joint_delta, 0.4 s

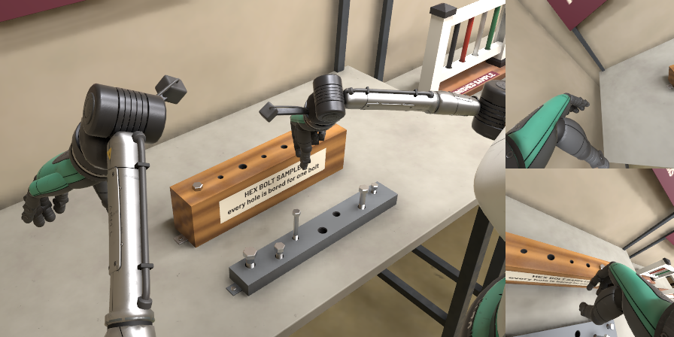R joints 68 66 -58 111 44 -100 85, 510 -361 156, 0 -1 -100, 63 -78 0, 14, tips 15 26 124, 15 67 125, 7 43 74, -10 40 66, -22 39 59. L joints 98 35 -60 89 63 -97 45, 577 144 354, 0 0 -100, -100 0 0, 96, tips 15 12 123, 21 -106 124, 4 -106 125, -13 -107 122, -28 -104 102. Torso joints 278. Base. Camera 132 515 837, 39 -70 -60, -88 -48 -1

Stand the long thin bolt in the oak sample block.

R502421467582486389624499t500500500i500501500m500500501r500500501l501500500 L499500500501500501501500 B500500500
